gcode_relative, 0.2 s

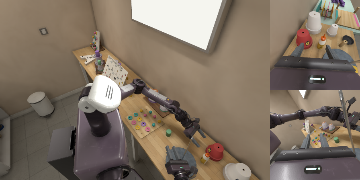R 373 -39 275, 8 100 -3, 90 -9 -42, 33. L 629 10 141, 43 -71 -55, -85 -52 2, 78. Base. Camera 128 -332 1034, 15 72 -68, 97 -24 -4

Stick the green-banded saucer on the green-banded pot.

T2 G91 G1 X11.9 Y29.4 Z37.9 A2.6 B2.5 C8.9 S78.2
